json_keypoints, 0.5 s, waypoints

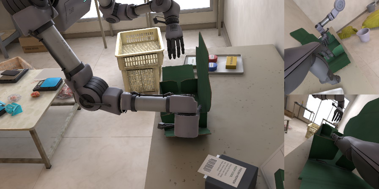R 446 -108 812, -15 36 -92, 4 93 35, 27, tips 55 104 75, 30 140 101, 5 151 105, -20 145 97, -44 123 85. L 360 268 935, 3 -16 -99, -19 97 -16, 69, tips 15 -5 124, 24 -88 125, 5 -89 125, -15 -89 122, -37 -89 109. Base. Camera 574 -929 1512, -26 80 -54, 96 23 -13
{"right": {"points": [463.7, -150.5, 922.6, 445.1, -129.8, 803.5, 447.0, -85.9, 820.1], "thumb": [55.1, 103.9, 74.6], "index": [29.9, 140.5, 100.6], "middle": [5.0, 151.4, 104.8], "ring": [-20.1, 145.0, 97.1], "little": [-44.4, 122.7, 85.0]}, "left": {"points": [356.3, 287.2, 1053.6, 351.8, 311.0, 928.0, 368.8, 225.1, 942.5], "thumb": [15.0, -5.0, 124.0], "index": [24.3, -88.5, 125.4], "middle": [5.0, -89.1, 125.4], "ring": [-14.5, -88.8, 121.6], "little": [-36.9, -89.1, 108.9]}, "base": [0.0, 0.0, 0.000]}

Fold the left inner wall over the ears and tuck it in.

{"right": {"points": [462.2, -150.1, 917.0, 442.1, -129.9, 798.0, 444.2, -85.4, 814.7], "thumb": [56.0, 103.0, 75.2], "index": [30.7, 142.9, 97.3], "middle": [5.0, 153.7, 101.3], "ring": [-20.0, 145.3, 96.9], "little": [-43.9, 121.9, 84.7]}, "left": {"points": [344.0, 325.3, 1043.4, 336.5, 363.8, 921.5, 353.9, 276.5, 925.5], "thumb": [15.1, -4.7, 124.0], "index": [24.5, -88.6, 125.4], "middle": [5.0, -89.2, 125.4], "ring": [-14.7, -88.9, 121.6], "little": [-37.0, -88.3, 108.8]}}
